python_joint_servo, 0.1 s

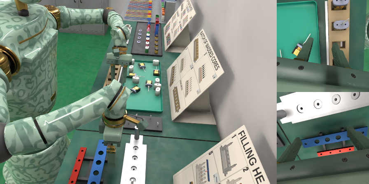R joints 97 64 -78 102 130 -120 79, 508 -355 100, 0 0 -100, 0 -100 0, 110. L joints 96 39 -84 115 -114 84 -55, 463 60 82, 2 -39 -92, -96 25 -12, 46. Torso joints 227. Base. Camera 581 -816 678, -2 80 -60, 100 6 5
right.servo_j([1.691, 1.111, -1.357, 1.785, 2.261, -2.095, 1.382])
right.gripper.move(0.110)
left.servo_j([1.679, 0.675, -1.468, 2.007, -1.982, 1.469, -0.960])
left.gripper.move(0.046)
torso.move(0.227)
base.move(0.000, 0.000, 0.000)

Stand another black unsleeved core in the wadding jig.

right.servo_j([1.690, 1.111, -1.356, 1.784, 2.262, -2.094, 1.381])
left.servo_j([1.825, 0.540, -1.598, 1.926, -2.069, 1.626, -1.031])
